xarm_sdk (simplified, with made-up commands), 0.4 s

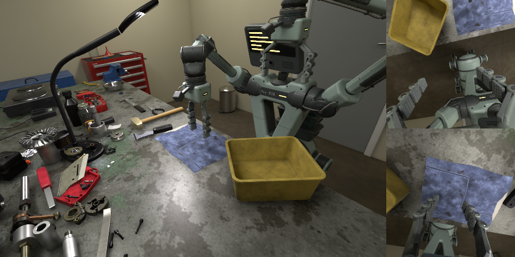R 580 18 981, 0 0 -100, -1 -100 0, 62. L 369 174 1131, 0 0 -100, 0 -100 0, 116. Camera 928 491 1316, -49 -72 -49, -80 60 -8
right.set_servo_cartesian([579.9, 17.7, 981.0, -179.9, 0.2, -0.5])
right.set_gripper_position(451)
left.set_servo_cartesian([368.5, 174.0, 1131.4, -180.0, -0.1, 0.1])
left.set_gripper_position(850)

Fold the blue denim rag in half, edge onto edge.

right.set_servo_cartesian([576.7, 96.8, 975.5, -179.9, -0.2, -0.5])
right.set_gripper_position(165)
left.set_servo_cartesian([368.6, 174.2, 1131.1, -180.0, 0.0, 0.1])
